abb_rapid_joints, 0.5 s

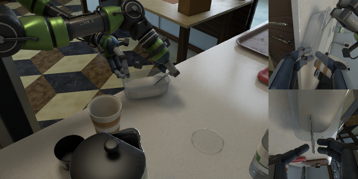R joints -38 9 80 -45 -69 -68, 560 52 68, 40 28 -87, -58 82 0, 18, tips 0 -18 129, 12 17 130, -12 17 130. L joints -4 -23 87 121 -54 51, 406 42 59, 56 -62 -55, 37 -40 84, 5, tips 0 14 145, 12 -13 146, -12 -4 144. Torso joints 836. Camera 544 -625 534, -12 77 -63, 99 14 -2
T_ROB_R: MoveAbsJ [-37.5,9.1,80.2,-44.9,-69.0,-67.9], vmax, fine, tool0;
T_ROB_R: g_MoveTo 18.2;
T_ROB_R: Set_thumb [0.0,-18.2,129.3];
T_ROB_R: Set_index [11.5,17.2,130.3];
T_ROB_R: Set_middle [-11.5,17.0,130.4];
T_ROB_L: MoveAbsJ [-3.7,-23.4,86.8,121.5,-54.3,50.5], vmax, fine, tool0;
T_ROB_L: g_MoveTo 5.2;
T_ROB_L: Set_thumb [0.0,14.1,145.4];
T_ROB_L: Set_index [11.5,-12.5,146.3];
T_ROB_L: Set_middle [-11.5,-3.8,144.4];
Set_torso [836.2];

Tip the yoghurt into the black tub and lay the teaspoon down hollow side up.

T_ROB_R: MoveAbsJ [-37.6,9.4,79.7,-45.0,-68.8,-67.6], vmax, fine, tool0;
T_ROB_R: g_MoveTo 16.4;
T_ROB_R: Set_thumb [0.0,-15.7,129.3];
T_ROB_R: Set_index [11.5,14.6,130.3];
T_ROB_R: Set_middle [-11.5,14.4,130.4];
T_ROB_L: MoveAbsJ [-3.7,-23.3,86.6,121.6,-54.4,50.3], vmax, fine, tool0;
T_ROB_L: g_MoveTo 0.0;
T_ROB_L: Set_thumb [0.0,8.7,143.4];
T_ROB_L: Set_index [11.5,-9.6,145.4];
T_ROB_L: Set_middle [-11.5,-3.5,144.3];
